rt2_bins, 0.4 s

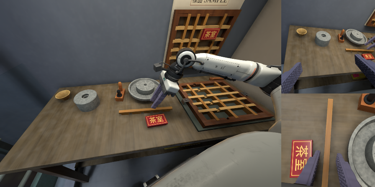R 420 -245 875, 15 33 -93, 91 -41 0, 39. L 273 334 1132, 64 -54 -55, -39 -84 37, 128. Base. Head -26 42. Camera 145 -36 1248, 67 -32 -67, -43 -90 0

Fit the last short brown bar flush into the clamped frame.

0 129 137 120 129 127 140 177 128 128 128 128 128 128 0 128 128 128 128 128
